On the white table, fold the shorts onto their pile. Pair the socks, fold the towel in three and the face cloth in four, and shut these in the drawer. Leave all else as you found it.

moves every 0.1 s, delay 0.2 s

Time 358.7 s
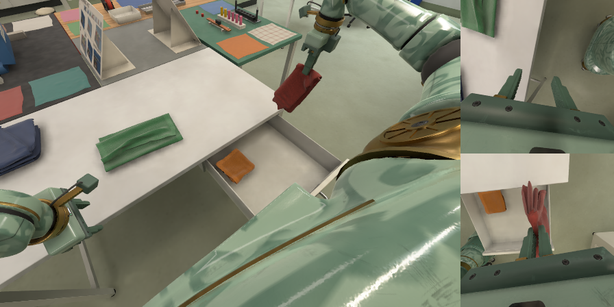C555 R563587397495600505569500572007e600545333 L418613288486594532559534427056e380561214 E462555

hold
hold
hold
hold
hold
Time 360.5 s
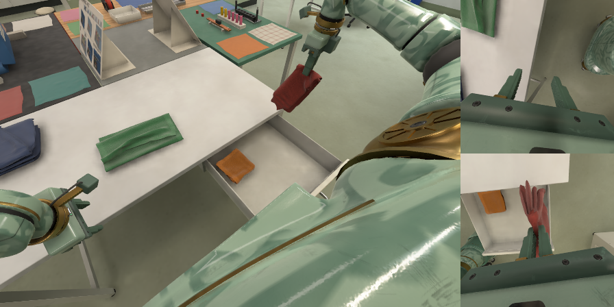C555 R564588397495600505569500572007e602544331 L418613288486594532559534427056e381561214 E462555

R511524495
R508525498500501499500
R506526500
R504527501500500500500
R503528502
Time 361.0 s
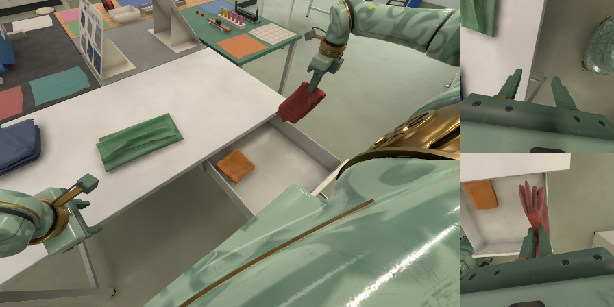C555 R571603394496600504570500572007e606537328 L418613288486594532559534427056e381561214 E462555

R503529502
R502528501
R501527500
R499526500
R498525501
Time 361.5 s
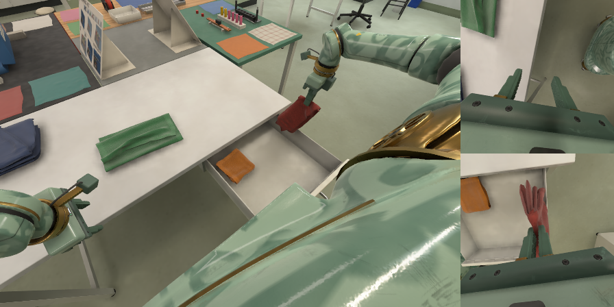C555 R573618395496600504569500572007e604545329 L418613288486594532559534427056e380561214 E462555

R498523502
R497520502
R494516499501500500500
R490512496502500499500
R486510492502500499500
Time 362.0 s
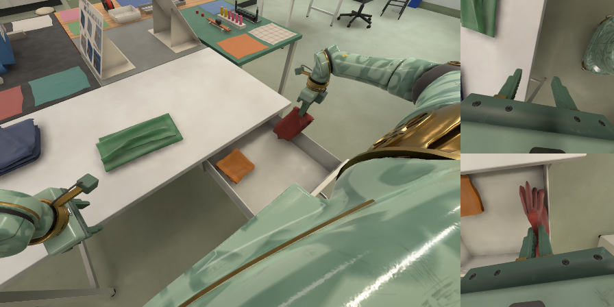C555 R571632396496600504569500572007e601556330 L418613288486594532559534427056e380561214 E462555

R484509490503500499500
R484510489503500499500
R484510489502500499500
R483511489502500499500
R483511489
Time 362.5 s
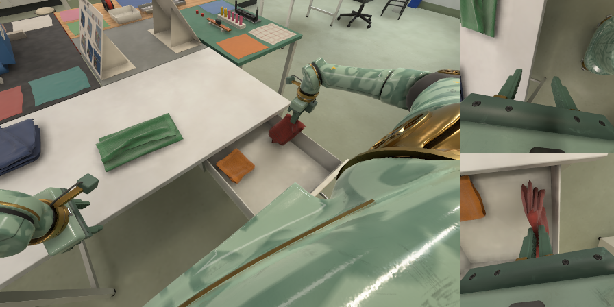C555 R564638391498600508569495572007e601558329 L418613288486594532559534427056e380561214 E462555

R484510489502500500500
R485511490503500499500
R486512490
R486511490502500499500
R487512491503500499500
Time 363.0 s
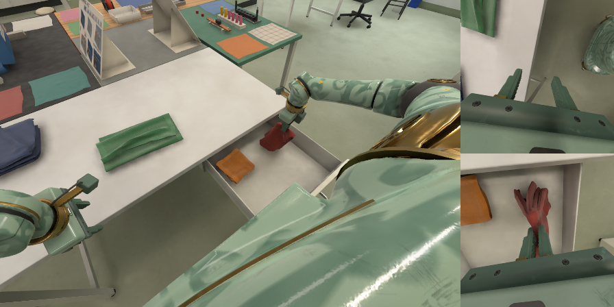C555 R555645385500599512569491572007e599563328 L418613288486594532559534427056e380561214 E462555

R488513491
R488513492502500500500
R489513493503500500500
R489515492503500499500
R491514493502500499500
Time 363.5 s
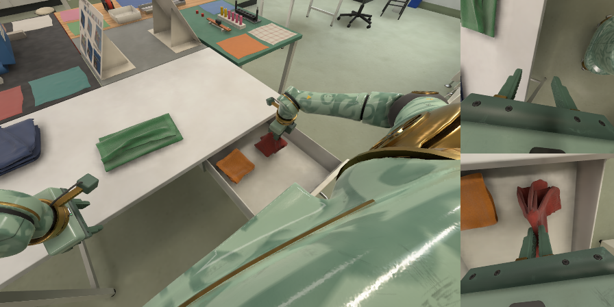C555 R549651381501599516569488572007e597568327 L418613288486594532559534427056e380561214 E462555

R494508496
R498502498501500500500
hold
R501499500
hold
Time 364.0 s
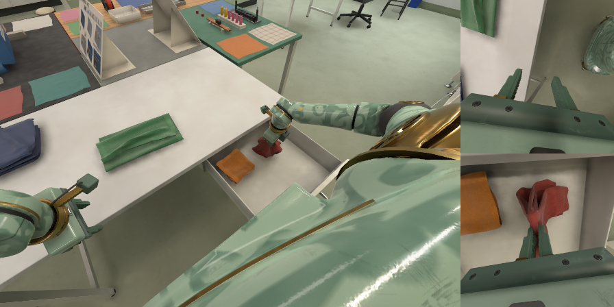C555 R545656379502598519569485571007e595573326 L418613288486594532559534427056e381561214 E462555

hold
hold
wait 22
R498503492500500499500
R495507484501499498500
R494508480
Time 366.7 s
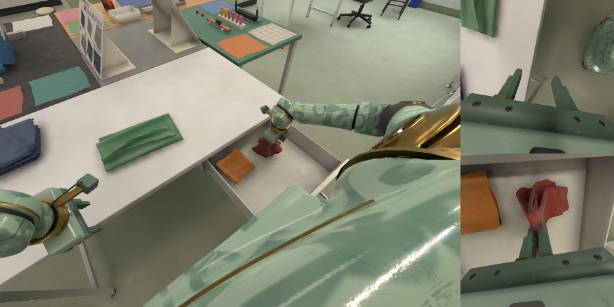C555 R545657377503598519568484571007e595573326 L418613288486594532559534427056e380561214 E462555

R495508481502500498500
R495509481
R495510481501499498500
R495510481501499498500e498504499
R494511481502499498500e494494510
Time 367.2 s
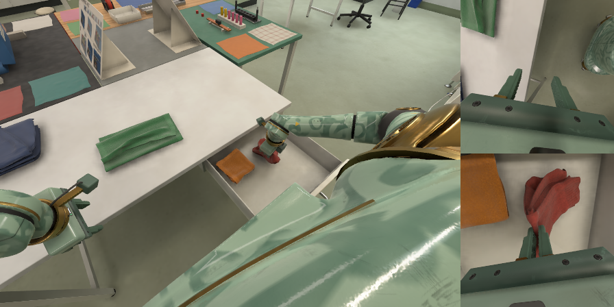C555 R542661368505597522567480571007e596575324 L418613288486594532559534427056e381561214 E462555

R494511482502499498500e489485520
R495511482501499498500e485482525
R496511483501500498500e480482526
R497511483501500497500e475483526
R498510483e469483526
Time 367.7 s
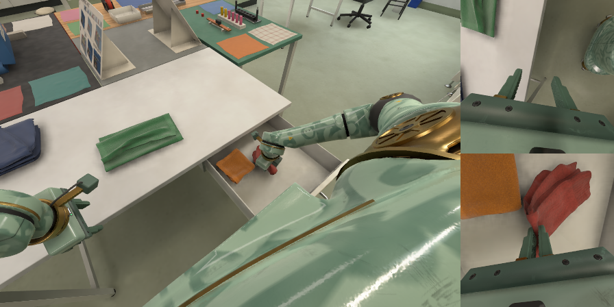C555 R539668358509596525565475572007e591571331 L418613288486594532559534427056e381561214 E462555

R498511483500500497500e462483527
R499510484501500497500e454485525
R499510486502500497500e450487521
R500509487502500497500e449491515
R501508488501500496500e458498508
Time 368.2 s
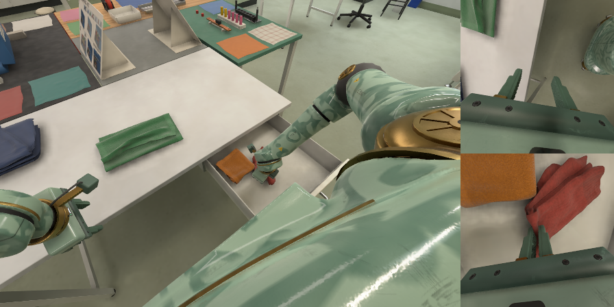C555 R536674349513595528563470571007e567562346 L418613288486594532559534427056e381561214 E462555

R500506491e476503503
R500503495500501498500
hold
hold
R500500499
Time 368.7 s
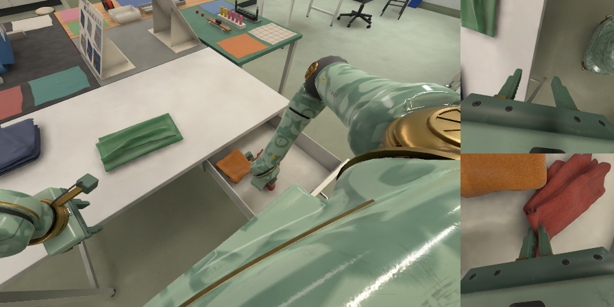C555 R536677346517594530562467571007e555561349 L418613288486594532559534427056e381561214 E462555

hold
hold
hold
R500501499
hold
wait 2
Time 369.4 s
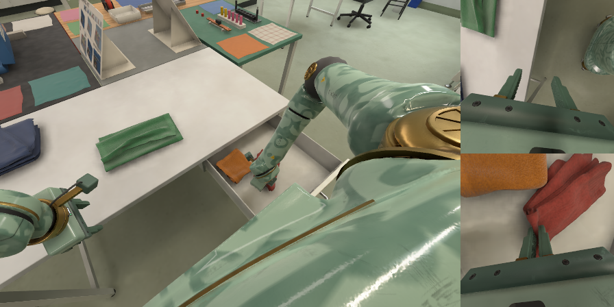C555 R536677346517594530562467571007e555561349 L418613288486594532559534427056e380561214 E462555

hold
R505500506
R509500512501500501500
R509501514
R508501514e515500497
R507500514501499500500e518502496
R507500514e517502496
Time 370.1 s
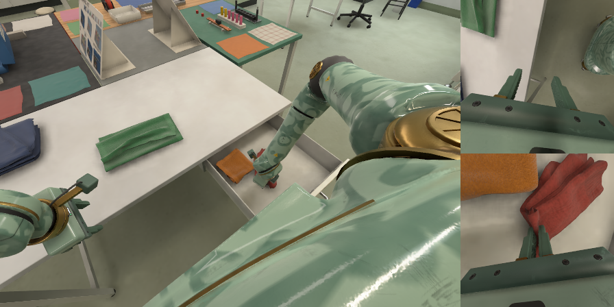C555 R539677350516594530563467571007e558561348 L418613288486594532559534427056e380561214 E462555

R505500514e515502496
R504500515e513502496
R504500514501500501500e510502497
R503500513e507501498
R501500513e505502498
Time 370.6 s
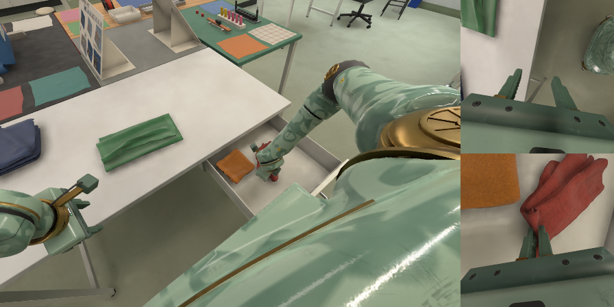C555 R542678358516594531562466571007e567563346 L418613288486594532559534427056e381561214 E462555

R501500514501501500500e504502498
R500500514501501501500e503502499
R499500514501501501500e502502499
R498500514e502503498
R497500514501501501500
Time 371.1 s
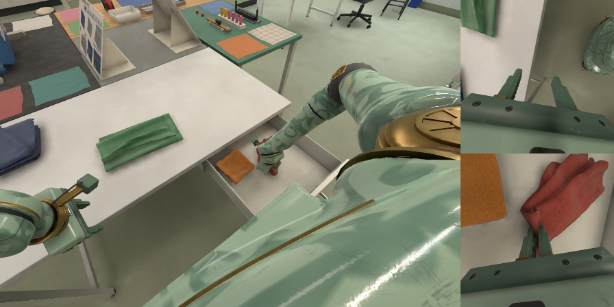C555 R543678365515594532563466570007e569563345 L418613288486594532559534427056e381561214 E462555

R497500514
R496500513501501501500
R497499509
R499499503
hold
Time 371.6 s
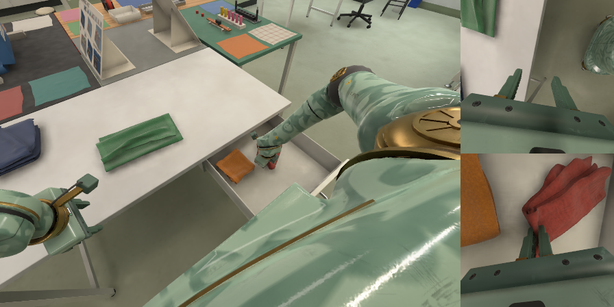C555 R541678373514594533565467569007e568564345 L418613288486594532559534427056e381561214 E462555

hold
hold
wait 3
R500499500500500500505
hold
hold
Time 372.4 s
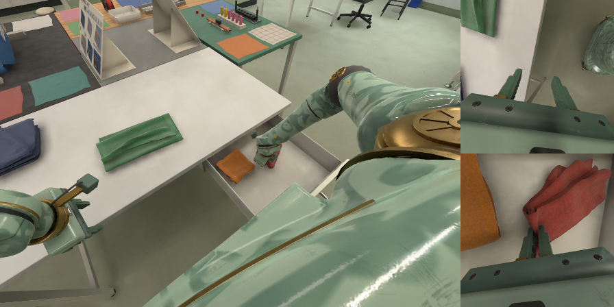C555 R541678374514594533565467568009e568564345 L418613288486594532559534427056e381561214 E462555

hold
R500499500500500500512
R500498500
R500497498500500500505
R498497495500500501500
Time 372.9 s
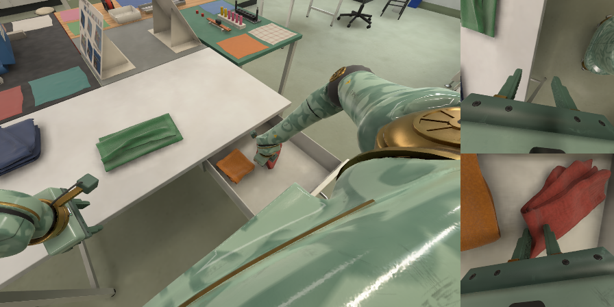C555 R541678374514594533565467568024e568564345 L418613288486594532559534427056e381561214 E462555

R496496492499500502505
R494496489498500502500
R493495488498500502503
R493494486498500503500
R494493486497500503503
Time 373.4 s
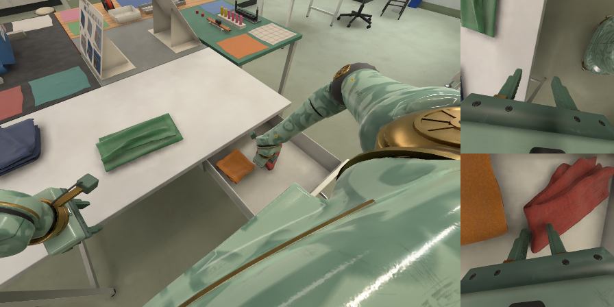C555 R539676370511594531566470569037e570563345 L418613288486594532559534427056e381561214 E462555

R494493486497500503500
R494490488497499504500
R494486490497496505500
R495482492496494505505
R496477493496493505500
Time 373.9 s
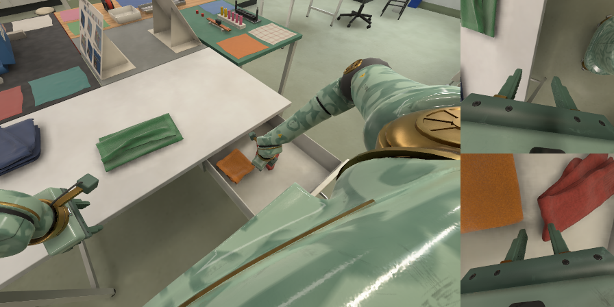C555 R535671362503597526566478572040e576559345 L418613288486594532559534427056e381561214 E462555

R496473494496493505503
R496471494496493505500
R495471494496493504500
R494471494497493504500
R492471493498490504503
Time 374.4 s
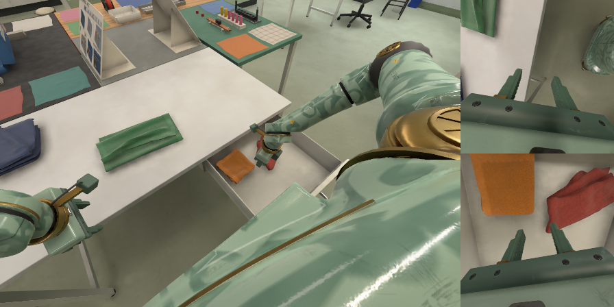C555 R532656359492598518557490582048e586550342 L418613288486594532559534427056e380561214 E462555

R488471492499486504500
R482471490500483504500
R477470488501482503500
R473469486502482503503
R470468484502482504500
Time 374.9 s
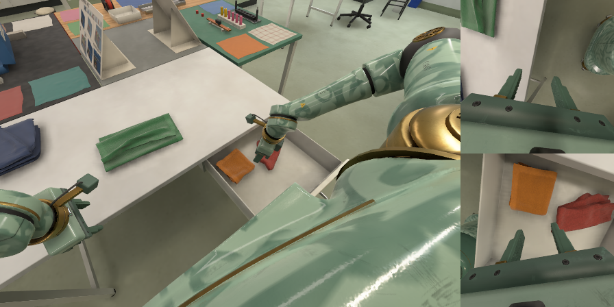C555 R524640354481597513533494594051e593544339 L418613288486594532559534427056e380561214 E462555

R468470484501481504500
R468472484501481503500
R468475485501482503500
R471479486501482503500
R473482489501482503503
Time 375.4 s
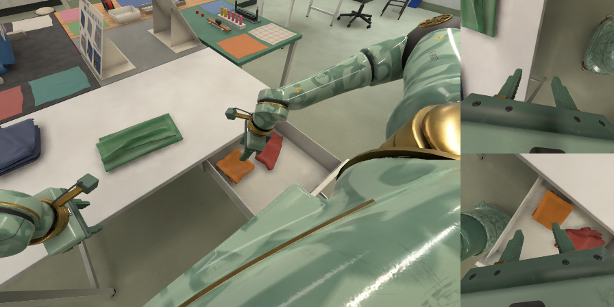C555 R509625346472596508502492600054e590541341 L418613288486594532559534427056e381561214 E462555

R475485491502483501500
R476487493503483500500
R477489494503483500500
R477490496503483500500
R478491498503483500500
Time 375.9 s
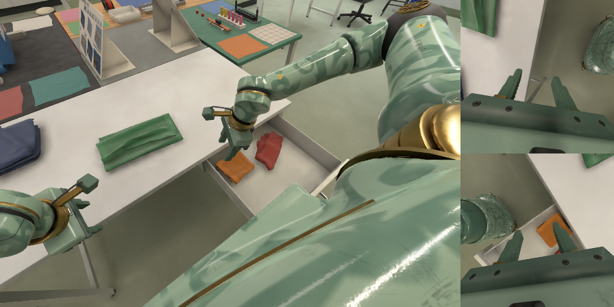C555 R494616340468595501466487593057e578537347 L418613288486594532559534427056e381561214 E462555

R478492499503483500503
R478495499504484500500
R483497499503487500500
R492498500
hold
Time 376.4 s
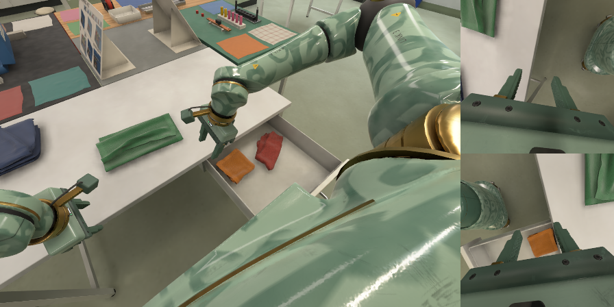C555 R482613339469595498440483578060e566534351 L418613288486594532559534427056e381561214 E462555

hold
hold
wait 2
E508501
E532501
E565502
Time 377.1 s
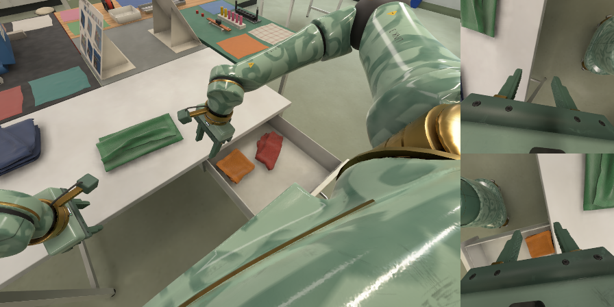C555 R482613340469595497440482578060e566534351 L418613288486594532559534427056e381561214 E462555

E593503
E605503
E596503
E567502
hold
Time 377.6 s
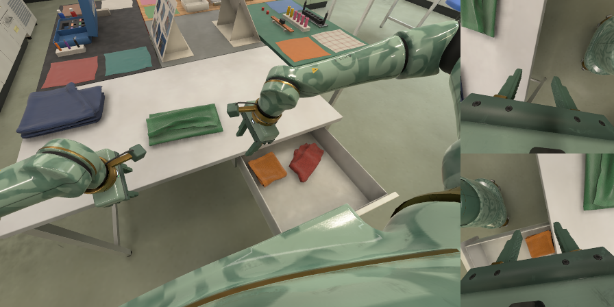C556 R523613339470595510474482595060e605534317 L445613316499594535526534410056e381561263 E485556

hold
hold
hold
hold
hold
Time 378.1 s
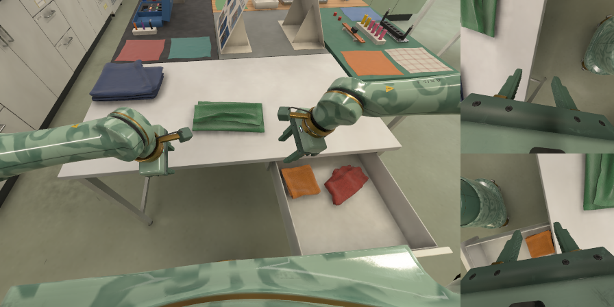C556 R541612334472595515491482598060e617534298 L459613325505594535510534406056e388560284 E495556

hold
B501500500
B503500500
B506500500
B509500500
B512501500
B514501500
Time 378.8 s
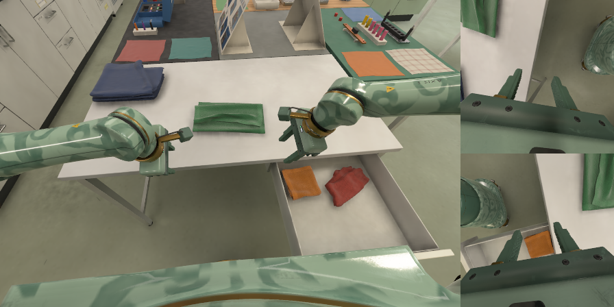C556 R541612334472595515491482598060e617534298 L459613325505594535510534406056e388560283 E495556

B516501500
B519500500
R500500500 B521500500
B523501500
B524501500
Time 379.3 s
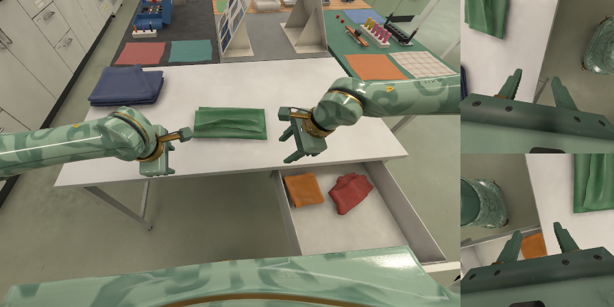C556 R541612334472595515491482598060e617534298 L459613325505594535510534406056e387560284 E495556

B526501501
B527501501
B528501500
B529501500
B529501500
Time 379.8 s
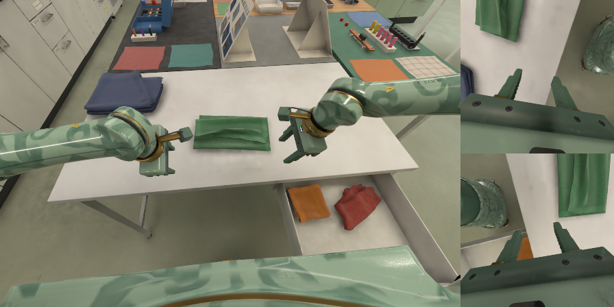C556 R541613334472595515491482598060e617534297 L459613325505594535510534406056e388560282 E495556

B529501500
B529501500
B529501500
B528501500
B527501500
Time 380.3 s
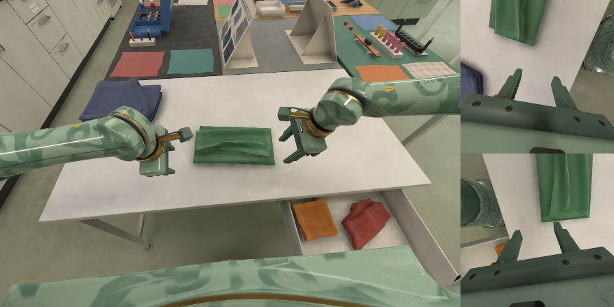C556 R541613334472595515491482598060e617534298 L459613325505594535510534406056e388560284 E495556

B526501500
B524501500
B522501500
B520501500
B518501501
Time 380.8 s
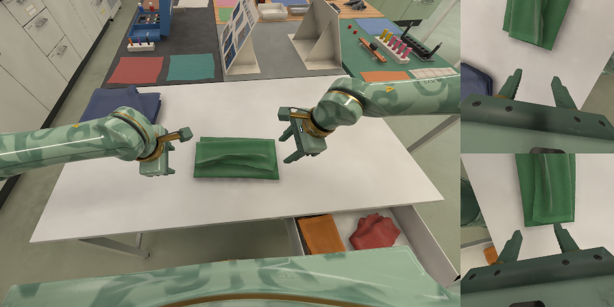C556 R541613334472595515491482598060e617534298 L459613325505594534510534406056e388560284 E495556

B516501501
B514501500
B511500500
B508500500
B505500500
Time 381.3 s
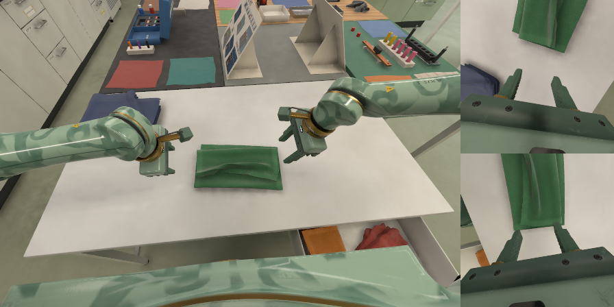C556 R541613334473595515491482598060e617534297 L459613325505594534510534406056e388560283 E495556

B503500500
hold
hold
hold
R497507506499501497497 L509507510496501501500
R494514514497502494500 L517514520493501502497
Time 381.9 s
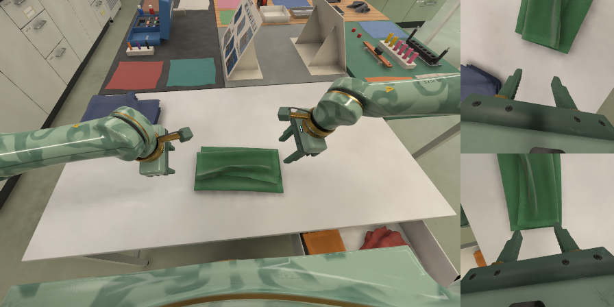C556 R541613334472595515491482598060e617534298 L459613325505594535510534406056e388560284 E495556

R494518517496502493500 L519517523491501503500
R495517515496502494497 L518516521492502502500
R495516512497502494500 L516515518492502502500
R496516510497502493500 L514516515492501502500
R497517509497502493500 L513517513492501502500
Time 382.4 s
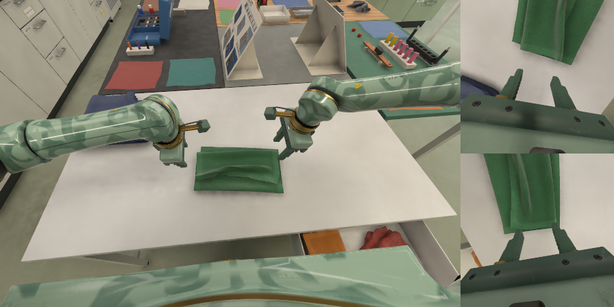C556 R538620340482598510493489599054e608536306 L467620334503597523507522403053e399563292 E495556

R497517508497501494500 L511517511492502502500
R498517506498501495500 L509516510494501501500
R498517504498501496497 L508516509496500500500
R498517504498501497500 L507517507497500500500
R499517504498501497500 L506518506497500500500
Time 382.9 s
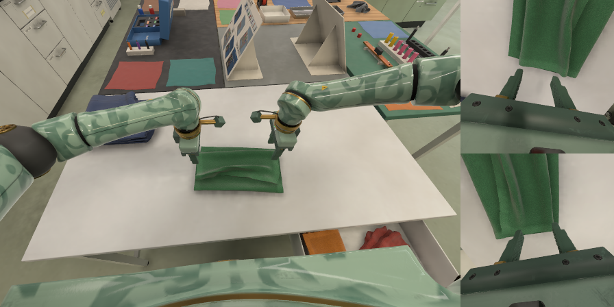C556 R536630345494600504495496600054e594541314 L474630342499600507504507400053e415567299 E495556

R499518502498501497500 L505518505497500500500
R499516501498500497500 L504516503497500499500
R500510501499500498500 L502510501
hold
hold
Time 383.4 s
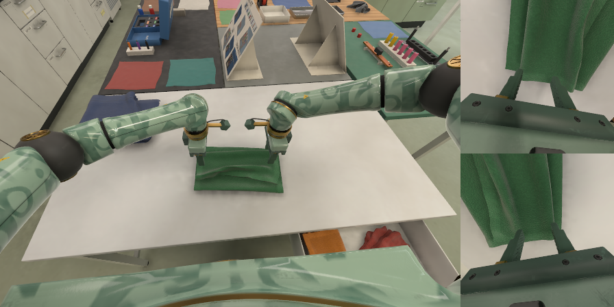C556 R536639347499600500496500600051e589546316 L477639345500600500504500400053e422571300 E495556

hold
R500502497501500500504 L500502497
R499505494500500500506 L500505495500500500504
R500506493500500500500 L501507494
R500506495 L501506496
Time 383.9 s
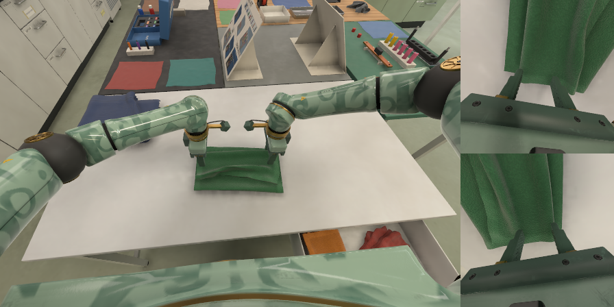C556 R536640347500600500496500600052e588546316 L477640345500600500504500400053e422571299 E495556

R500506498 L500506498
R500506499 L500505499
R500505499 L500505499
R500505500 L500504500
R501505500 L500504500
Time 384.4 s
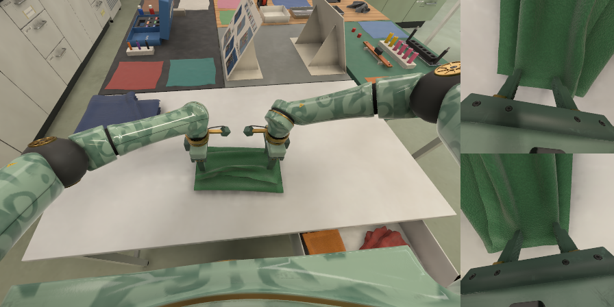C556 R535644345500600500496500600057e588549316 L477644343500600500504500400057e422573298 E495556

R500504500 L500504499
R500504500 L500504499
L500503500
hold
hold
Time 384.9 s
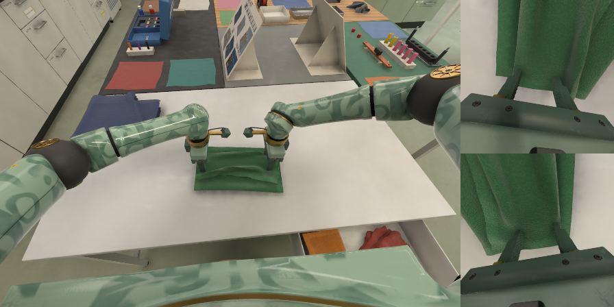C556 R535645345500600500496500600056e587550316 L477645344500600500504500400057e423574298 E495556

R501503500500500500496 L500502500500500500495
hold
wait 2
R500503500500500500495 L500503499500500500495
hold
hold
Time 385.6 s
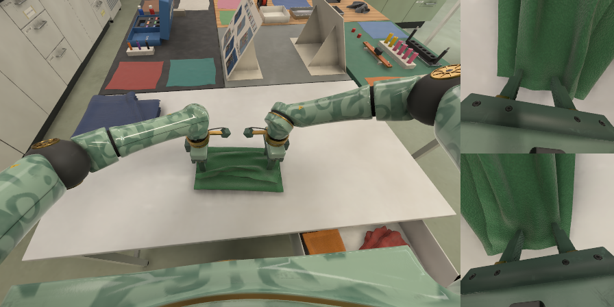C556 R535645345500600500496500600053e588550316 L477645344500600500503500400052e423574298 E495556

hold
R501503500500500500495 L499502500499500501495
hold
hold
hold
R501503500499500499495 L500503500500499500495
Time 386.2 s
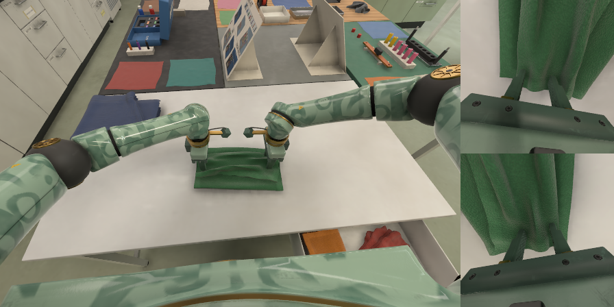C556 R535645345500600501496499600044e588550316 L477645344500600500503500400043e423574299 E495556

hold
L499502499500500500500
hold
R500503500500500500494 L499503500500500500495
hold
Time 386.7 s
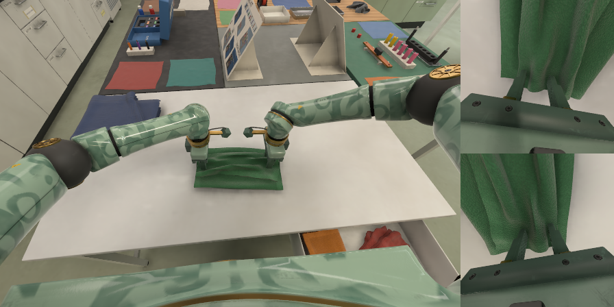C556 R535645345500600500496500600040e587550316 L477645343500600500504500400039e423574299 E495556

R501503499
hold
R501503500500500500495 L500503499500500500494
hold
hold
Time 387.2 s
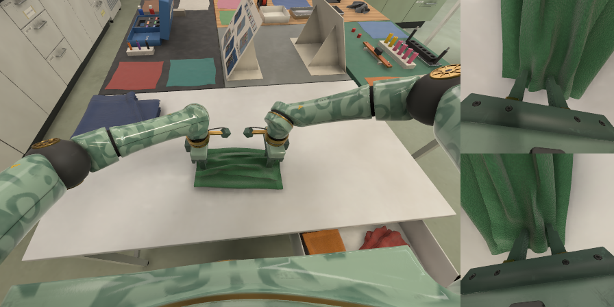C556 R535645345500600500496500600030e587550316 L477645343500600500503500400030e423574298 E495556

L499502500
R501503499500500500495 L499502500500500500494
hold
hold
hold
R501503500500500499494 L500503499499500501494
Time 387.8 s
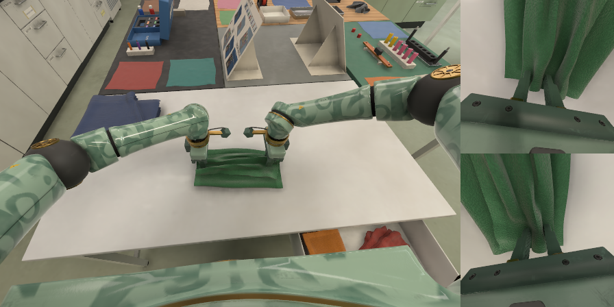C556 R535645345499600500496500600026e588550316 L477645344501600501503501400026e422574298 E495556

hold
hold
hold
R501503500500500500490 L499503499500499500490
R501503500500500500490 L499503499500499500490
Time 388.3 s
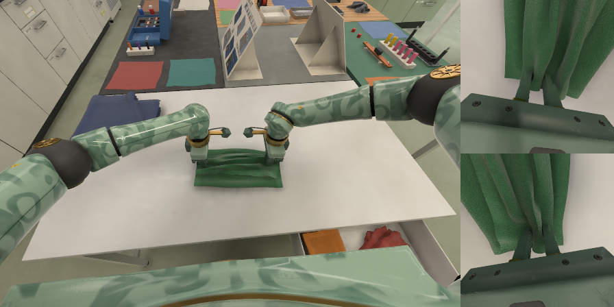C556 R535645345500600500496500600022e587550316 L477645344500600500503500400022e423574299 E495556

R501503499500500500492 L500503499500500500492
R501503500500500499492 L500503499500500500492
R501503500499500499493 L499503499500500500494
R501503500499500500493 L499503499499500500494
R501503500500500500493 L500503500499500500494
